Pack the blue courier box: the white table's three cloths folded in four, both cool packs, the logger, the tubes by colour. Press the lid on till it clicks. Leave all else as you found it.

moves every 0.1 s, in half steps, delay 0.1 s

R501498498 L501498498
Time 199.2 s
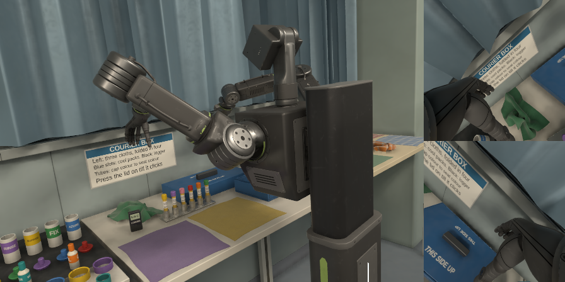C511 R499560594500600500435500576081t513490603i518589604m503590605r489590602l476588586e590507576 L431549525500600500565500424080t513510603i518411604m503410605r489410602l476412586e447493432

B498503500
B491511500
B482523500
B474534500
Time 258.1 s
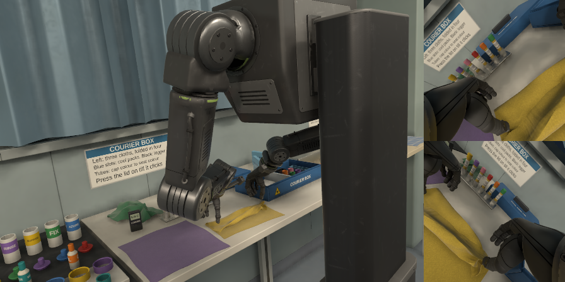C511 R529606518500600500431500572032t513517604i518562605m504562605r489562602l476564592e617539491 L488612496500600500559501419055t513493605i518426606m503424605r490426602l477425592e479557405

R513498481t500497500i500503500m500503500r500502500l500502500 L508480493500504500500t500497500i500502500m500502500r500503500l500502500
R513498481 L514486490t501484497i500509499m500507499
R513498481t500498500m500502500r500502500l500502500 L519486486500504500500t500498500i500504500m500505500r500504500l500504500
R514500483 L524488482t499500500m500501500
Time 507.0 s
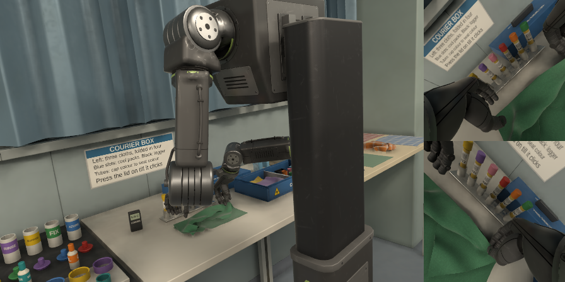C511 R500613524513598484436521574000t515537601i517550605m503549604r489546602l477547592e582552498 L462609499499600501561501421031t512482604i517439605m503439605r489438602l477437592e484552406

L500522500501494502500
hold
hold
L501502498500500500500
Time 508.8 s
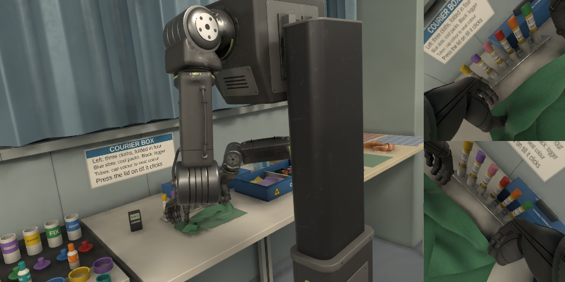C511 R500613524513598484436521574000t515537601i517550605m503549604r489546602l477547592e582552498 L462616499499600501564501423031t512482604i517439605m503439605r489438602l477437592e486553409

L501504498
L501506498
L501506498
L500506500
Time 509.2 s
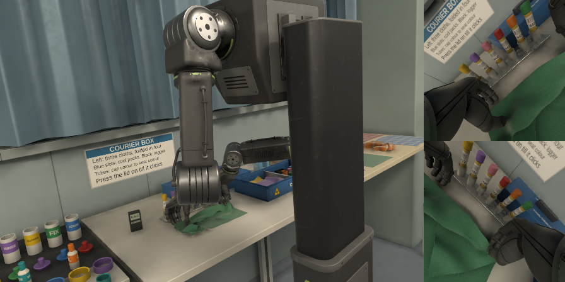C511 R500613524513598484436521574000t515537601i517550605m503549604r489546602l477547592e582552498 L462617499499600501564501423031t513483604i517439605m503439605r489438602l477437592e486553409

L500508500
L500506500
hold
L499504498
Lt501500501
hold
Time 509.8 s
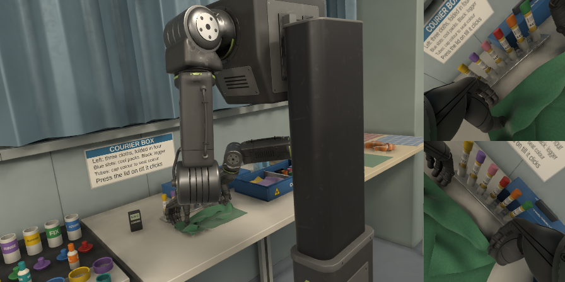C511 R500613524513598484436521574000t515537601i517550605m503549604r489546602l477547592e582552498 L462617500500600500564500423032t512483604i517439605m503439605r489438602l477437592e486553409

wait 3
L501504498t500497500i500501500m500501500r500505500l500504500
Lt501491498i500504499m500503499r500506500l500506500
L503504495t500496500i500504500m500504500r500503500l500503500
L503504495t501494499m500502500r500503500l500503500
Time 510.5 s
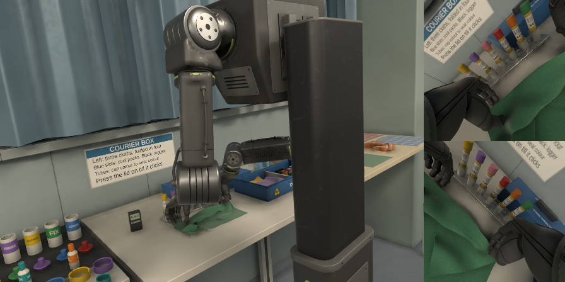C511 R500613524513598484436521574000t515537601i517550605m503549604r489546602l477547592e582552498 L462617499500600500564500423024t513478604i517442605m503441605r489443602l477441592e486553409

L503504495t500500501i500500501m500501500
L503504495r500503500l500503500
L505504494t501492498i500505499m500503499r500504500l500504500
Lt501484495i500510497m500506498
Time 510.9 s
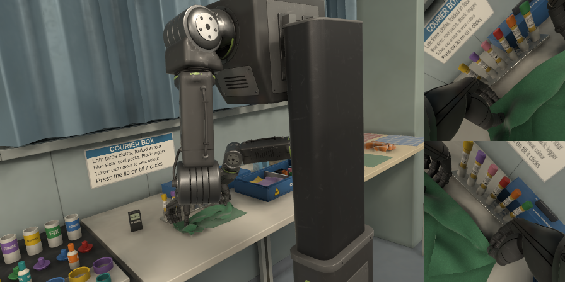C511 R500613524513598484436521574000t515537601i517550605m503549604r489546602l477547592e582552498 L463617499500600501564501423020t513476604i517443605m503443605r489446603l477444592e486553409

L505504494t502481493i500511496m500507498r500503500l500503500
L503502495t501487495i500508498
L505502494502500501500m500503500r500502500l500502500
L503502495t501494498i500505499m500502500
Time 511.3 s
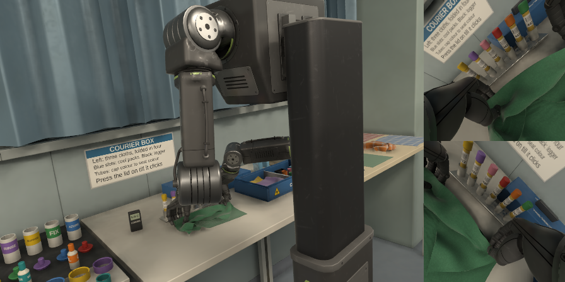C511 R500613524513598484436521574000t515537601i517550605m503549604r489546602l477547592e582552498 L463617498499600501564501423000t514462600i518450604m503449603r489449603l477448592e487553408

L505504494t501493498i500507498m500503500r500502500l500502500
Lr500502500l500502500
L505504494t501493498i499508498m500504500r500503500l500503500
L503506495t500493497
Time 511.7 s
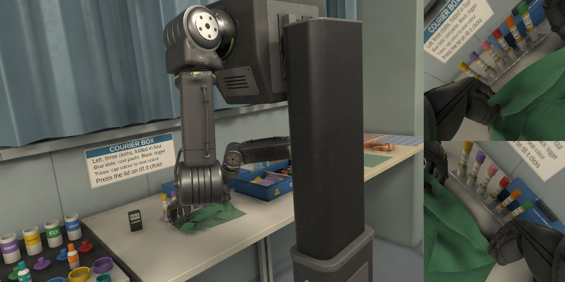C511 R500613524513598484436521574000t515537601i517550605m503549604r489546602l477547592e582552498 L463617498499600502564502423000t514462600i518450604m503450604r489452603l477450592e487552407

Lt500492497i499509497m500504499
L501506496t501491497i500510497r500502500l500502500
hold
Lm501504499
Lt500491496i499511497
Lr500501500l500501500
Lt500490496m500505498
Li499511496
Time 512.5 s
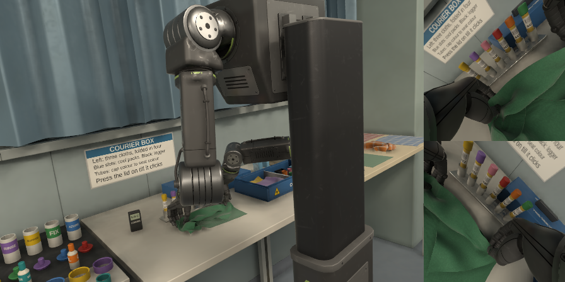C511 R500613524513598484436521574000t515537601i517550605m503549604r489546602l477547592e582552498 L463617498499600502564503423000t514462601i518450605m503452605r489456603l477454592e487552407

Li499512496r500501500l500501500
R500498500 L501504496t501489495m500505498
R500494500502500501500 L503498495e493500496
R502488499507500504500 L502488493498498501500e489498493
R501482498511500509500 L504476493
R503474497514500510500 L506464492501500502500t501488495r500501500l500501500
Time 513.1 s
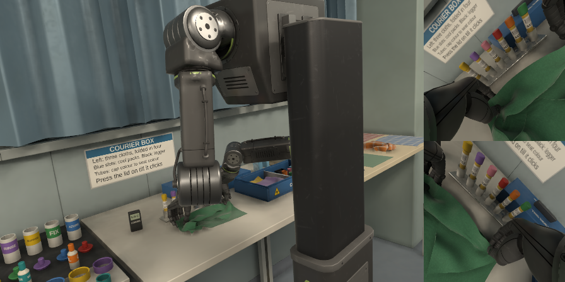C511 R500612524511598487436518575000t515537601i517550605m503549604r489546602l477547592e583552497 L464616497499600502564502423000t514462602i517450606m503452605r489456603l477454592e486552406

R505468494514500512500 L507456489m501505498
R505464496514500510500 L509452489503500503500i500513495
R505462494514500510500e525496494 L511450488
R505458494511500509500 L510450486503500503500
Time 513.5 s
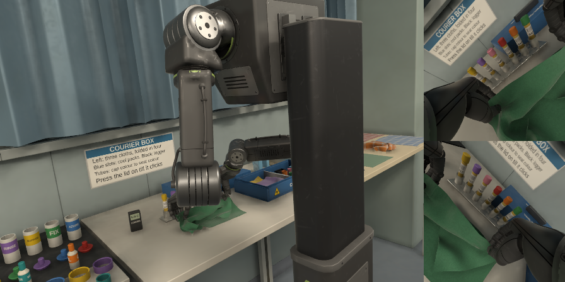C511 R500607524505600494435508575000t515537601i517550605m503549604r489546602l477547592e587552495 L465609496497600503564504423000t515462602i518450606m504452605r489457603l477455592e487552403

R506456494511500509500 L510450486503500503500
R506454492509500508500 L510450486503500503500
R506452492509500508500 L509448489503500503500
R506450494508500506500 L507450489503500503500
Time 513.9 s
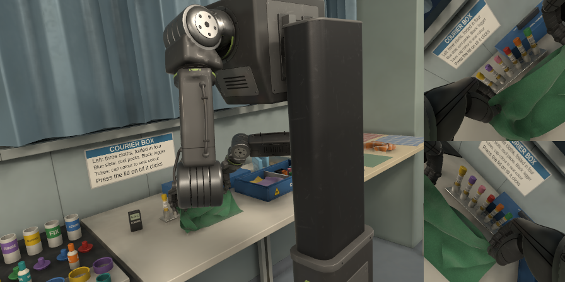C511 R501600523501600499435501576000t515537601i517550605m503549604r489546602l477547592e590551494 L466601494496600504564506424000t515462602i519450606m504453605r489457603l477455592e488551399

R505450494509500508500 L504448493503500503500
R503450497509500508500 L503450495503500503500
R501452498509500508500 L503450497505500503500
R502450499508500506500 L501450498506500505500
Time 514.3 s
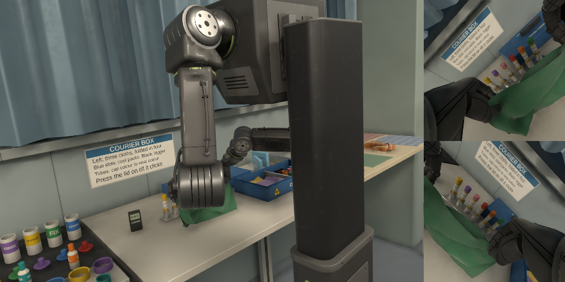C511 R501592523497600504435495576000t515537601i517550605m503549604r489546602l477547592e593550493 L467593493494600506564508424000t515462602i519450606m504453605r489457603l477455592e488550397

R500450500509500508500 L499448498
R498450501509500508500 L500450500504500505500e493498498
R498452501508500506500 L498452501503500503500
R499458502507500504500 L499458502503500503500
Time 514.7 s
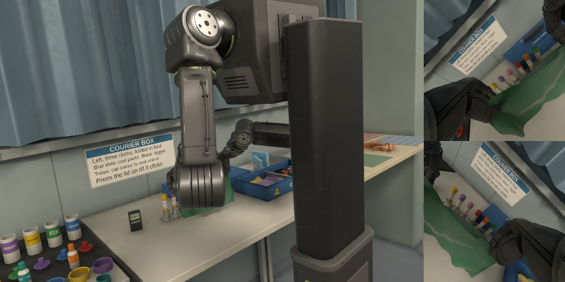C511 R501585523493599508435489575000t515537601i517550605m503549604r489546602l477547592e594550492 L466585494492599508564512424000t515462602i519450606m504453605r489457603l477455592e488550397

R499466502506500505500 L499466502
R498476501 L500476500502500501500
R500486500 L500486500
hold
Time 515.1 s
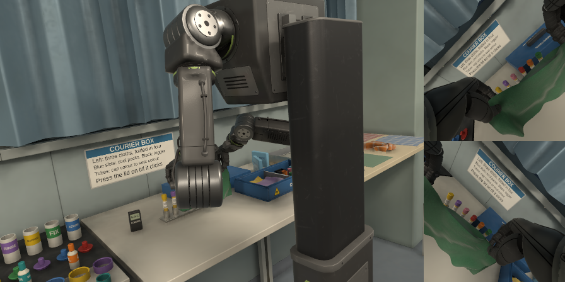C511 R500580524491599510435486575000t515537601i517550605m503549604r489546602l477547592e594550492 L466581494491599510564513424000t515462602i519450606m504453605r489457603l477455592e487550397

hold
hold
hold
hold
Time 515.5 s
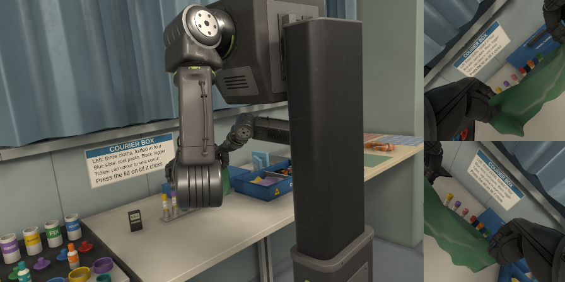C511 R500580524491599510435486575000t515537601i517550605m503549604r489546602l477547592e594550492 L466581494491599510564513424000t515462602i519450606m504453605r489457603l477455592e487550397

hold
hold
hold
hold
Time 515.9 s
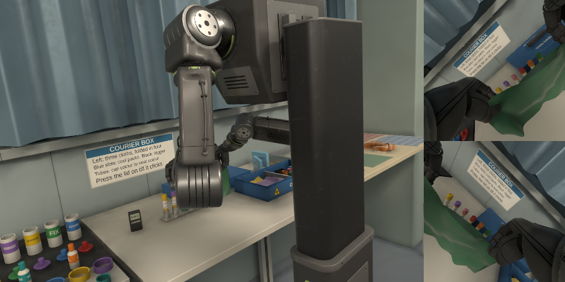C511 R500580524491599510435486575000t515537601i517550605m503549604r489546602l477547592e594550492 L466581494491599510564513424000t515462602i519450606m504453605r489457603l477455592e487550397

hold
hold
hold
hold
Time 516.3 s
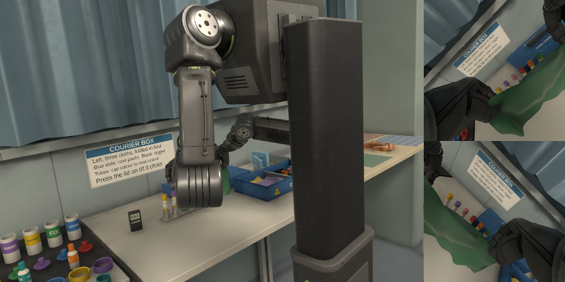C511 R500580524491599510435486575000t515537601i517550605m503549604r489546602l477547592e594550492 L466581494491599510564513424000t515462602i519450606m504453605r489457603l477455592e487550397

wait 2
R495498506 L495500506
R489498512 L489502512
R481500520 L481506520
R475502528 L473512527
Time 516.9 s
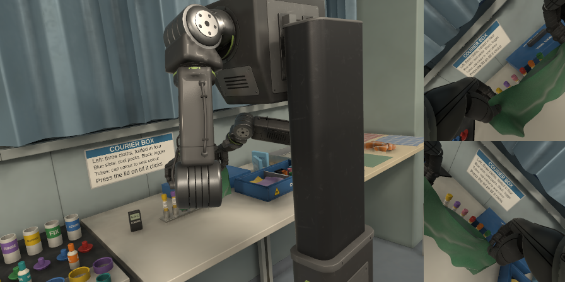C511 R499580525491599510435486575000t515537601i517550605m503549604r489546602l477547592e593550493 L465581495491599510564513424000t515462602i519450606m504453605r489457603l477455592e486550398

R474504531e473506529 L472520532502500501500
R476506530502500501500e477504526 L473528529
R480520525503498503500 L480538523505500503500
R486532517506498505500 L486546515507500504500
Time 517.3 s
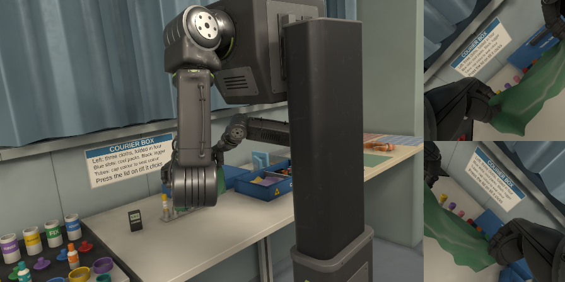C511 R495581530491599511435486575000t515537601i517550605m503549604r489546602l477547592e589551497 L460585500491599511564514424000t515462602i519450606m504453605r489457603l477455592e484551402

R497542503509500508500 L497550503509500508500
R508546491511500509500 L506550492511500509500
R518546478511500509500 L517548480511500509500
R527546471511500509500 L523544474511500509500
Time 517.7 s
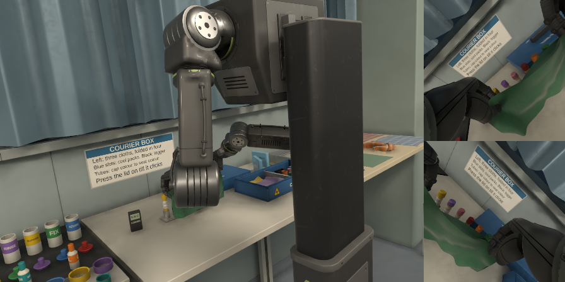C511 R495588530487598516436479574000t515537601i517550605m503549604r489546602l477547592e591551495 L460593500487598516563520425000t515462602i519450606m504453605r489457603l477455592e487551401

R529544466511500509500 L527540471511500509500
R531542463509500510500 L527538471511500509500
R531540463509500508500 L526534469509500508500
R531538463509500508500 L526534469509500508500e532490474
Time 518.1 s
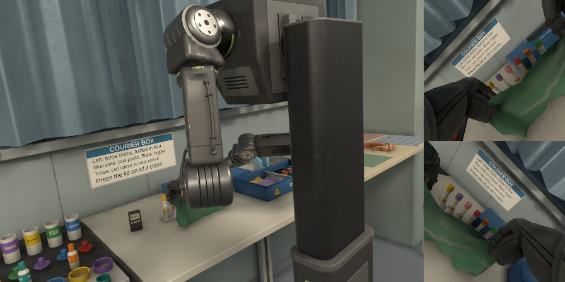C511 R499595525482596521437473573000t515537601i517550605m503549604r489546602l477547592e596549488 L464599496482596521562528426000t515462602i519450606m504453605r489457603l477455592e493550396

R531538463508500506500 L526532469508500506500e532490476
R533536463508500506500 L526530469508500506500e533490477
R533536463508500506500 L526528469508500506500e527490477
R533536463508500506500 L528526468506500506500e516490476
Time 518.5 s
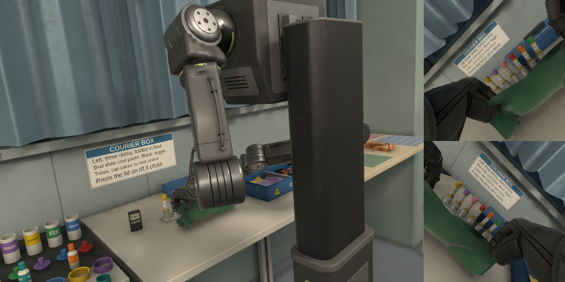C511 R504600520479594525438467571000t515537601i517550605m503549604r489546602l477547592e600548481 L468604492479594525561533428000t515462602i519450606m504453605r489457603l477455592e498548392

R532536461506500506500 L528526468506500506500
R532534461506498506500 L528526468506502506500
R534532460506498506500 L528526468507500504500
R534532460506500506500e518486478 L530524468507500504500e515488481
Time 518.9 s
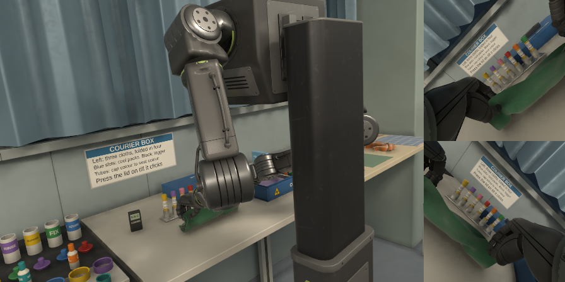C511 R509606514475593528439462570000t515537601i517550605m503549604r489546602l477547592e603546475 L472608487476593529559538429000t515462602i519450606m504453605r489457603l477455592e501547389

R534530460506500505500 L529522466506500505500e509488481
R534530460506500505500r500499500 L529520466506500506500
R533528463506500505500 L527520467506500505500
R531524465506500505500 L526518469506500505500
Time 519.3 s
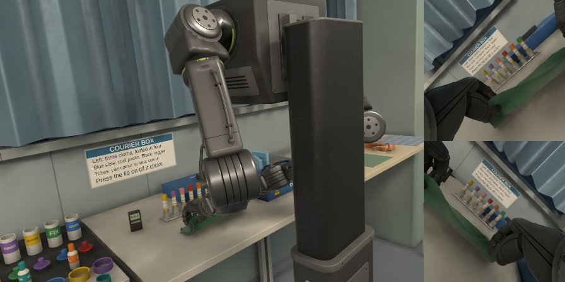C511 R514610508473591531440459569000t515537601i517550605m503549604r489545603l477547592e606544473 L476611482473591532558542430000t515462602i519450606m504453605r489457603l477455592e503545386

R527520471 L522516475
R520514477 L517512480
R512508486502500501500
hold
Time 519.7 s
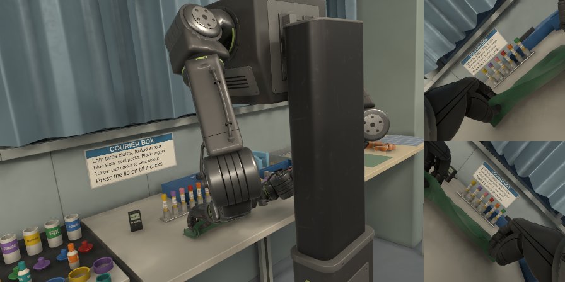C511 R518613504472590533441456568000t515537601i517550605m503549604r489545603l477547592e607543472 L479613478472590533558544431000t515462602i519450606m504453605r489457603l477455592e503544384

R501502498
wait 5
L498500501
hold
hold
hold
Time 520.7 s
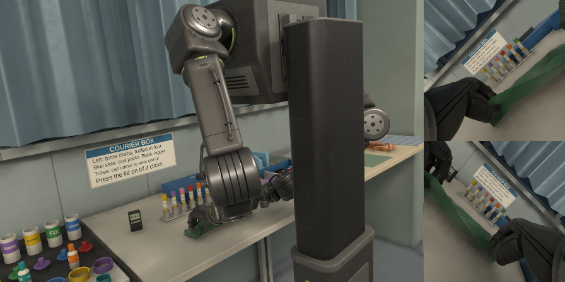C511 R518613504471590534441456568000t515537601i517550605m503549604r489545603l477547592e607543473 L479613478472590533558543431000t515462602i519450606m504453605r489457603l477455592e503544384

R500502500 L500502500501500502500m500505498
Lt499492497i498510497m500504499r500499500l500499500
R501502498498500501500t500511496 L503502497t498502501i499504499m499500500r500495500l500496500
R503502495t500506498i500491497m500498499r500502500l500501500 L505500494t498509502i499500499m499497500r500493500l500494500
R505502494t499496501i501498499m500502500r500506500l500505500 L506500492502500499500t498510502i500500499r500494500l499493500
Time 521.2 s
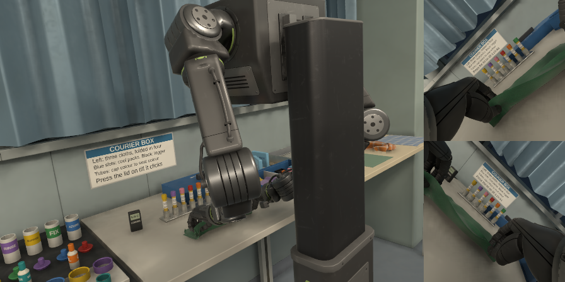C511 R518614504471590533441456568000t515538601i517551605m503549604r489545603l477547592e607543473 L480614478471590534557544431001t514465603i518451605m503452605r489453602l477452592e503544384

R506502492t498488503i501502500m500504501r500507499 L508500491t499511502i500496500m500495500r500494500l500494500
R506500492t498488503r500506500l500506500 L509500489t500505501i500497500m500497500r500497500
R508500491t499489502i500506501m500505501r500506500l500506500 L511500488t500504500i500496500m500496500r500496500l500496500
R510498491499500498500t500495500i500503500m500502500r500503500 L512500486498500499500t500501500i500498500m500498500
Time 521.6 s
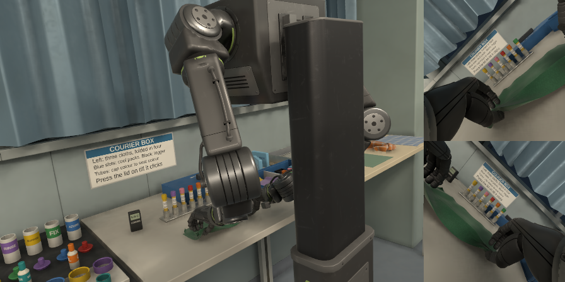C511 R519614502471590533441456568015t513526604i518553605m503554605r489553602l477554592e608542472 L481614476472589534557545431014t513474605i518447605m503447605r489447602l477445592e503543383

R511498488498500499500t500495500i500505500m500504500r500505500l500506500 L514500485t500504500i500496500m500496500r500495500l500495500
R512498486497500497500t500498500i500502500m500502500r500502500l500503500 L515498481495500497500t500502500i500498500m500498500r500497500l500498499
R514496483494500495500t500495500i500505500m500505500r500505500l500505500 L518496478494500495500t500505500i500495500m500495500r500495500l500495499
R517494480494500494500t500498500i500502500m500502500r500503500l500502500 L522494475494502494500t500502500i500498500m500498500r500498500l500498500
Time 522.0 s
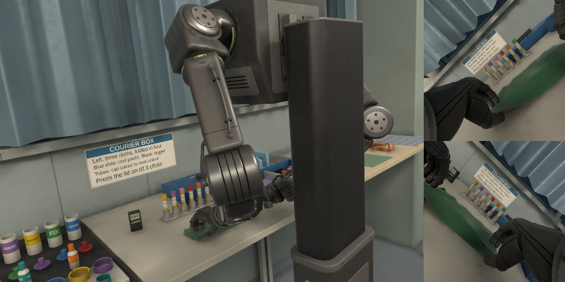C511 R521613500472591531440458569024t513521604i518558605m503558605r489558602l477560592e609541471 L483613473473591532558542431022t513478605i518443605m503443605r489442603l477441591e504542381

R519488480492496494500t500494500i500505500m500505500r500506500l500505500 L524488470492504494500t500506500i500495500m500495500r500495500l500495500
R519482480491492492500t500497500i500502500m500502500r500502500l500502500 L523482466491506492500t500502500i500498500m500498500r500499500l500499500
R514476485488488489500t500495500i500505500m500505500r500504500l500505500 L515476468489508491500t500505500i500495500m500495500r500496500l500496500
R507470489488486489500t500498500i500502500m500502500r500502500l500502500 L509470474486510490500t500502500i500498500m500498500r500498500l500498500
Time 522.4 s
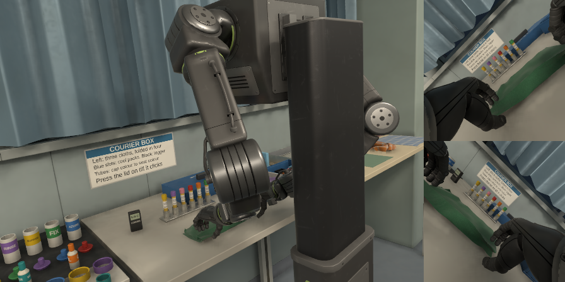C511 R524611497475593526437464568033t512516604i518562605m503562605r489563602l477564592e613538470 L487611468477593529558537427030t512482605i518439605m503439605r489439603l477437592e506538376

R499462498488482487500t500496500i500504500m500504500r500504500l500504500 L498462480486514490500t500504500i500496500m500496500r500496500l500496500
R493456504488480487500t500498500i500502500m500502500r500502500 L490456480487516491500t500502500i500498500m500498500r500498500l500498500
R484448509488478489500t500497500i500503500m500503500r500503500l500503500 L482450482487518491500t500503500i500497500m500498500r500497500l500497500
R479446513488476489500 L480448481487520491500
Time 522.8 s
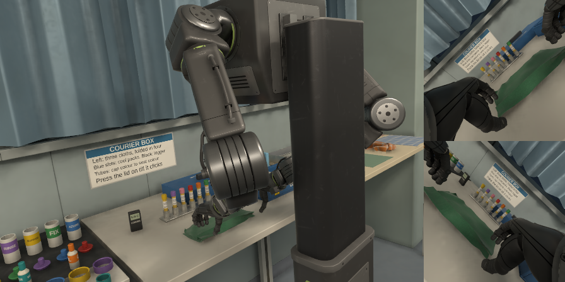C511 R524605497480596518428473564040t512513604i518566605m503566605r489566602l477568592e617536472 L486605464484596523554528421037t512485605i518435605m503435605r489435603l477433592e502534370

R477452513491478490500t500498500i500502500m500502500r500502500 L483452484489518493500i500499500
R480464510493482492500 L486462488490514495500
R488476508 L491476492
hold
